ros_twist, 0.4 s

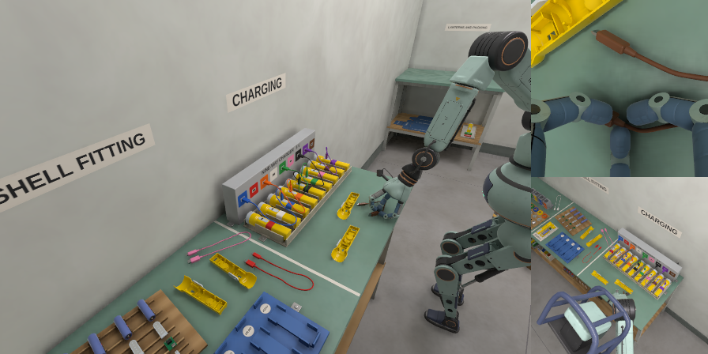R 372 421 7, 39 29 -87, -70 -53 -49, 15, tips 0 -16 131, 13 8 131, -13 8 131. Base. Camera 207 1292 679, 52 -67 -53, -80 -59 -4

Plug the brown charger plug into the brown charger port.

twist: {linear: {x: -0.009, y: 0.004, z: 0.013}, angular: {x: 0.09, y: -0.10, z: 0.26}}
gripper: {position: 0.012}
thumb: {thumb_x: 0.000, thumb_y: -0.011, thumb_z: 0.010}
index: {index_x: 0.016, index_y: 0.011, index_z: 0.013}
middle: {middle_x: -0.017, middle_y: 0.011, middle_z: 0.013}
cmd_vel: {linear: {x: 0.000, y: 0.000}, angular: {z: 0.000}}
